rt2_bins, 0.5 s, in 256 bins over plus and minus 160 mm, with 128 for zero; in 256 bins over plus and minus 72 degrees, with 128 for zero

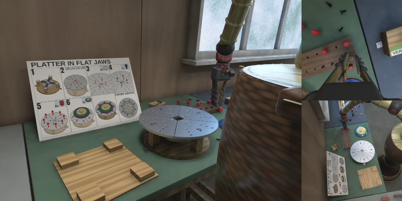R 653 -364 868, 0 0 -100, -17 -98 0, 22. Camera -98 412 1202, 85 -43 -32, -44 -90 3

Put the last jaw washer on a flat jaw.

0 127 128 126 127 129 128 237
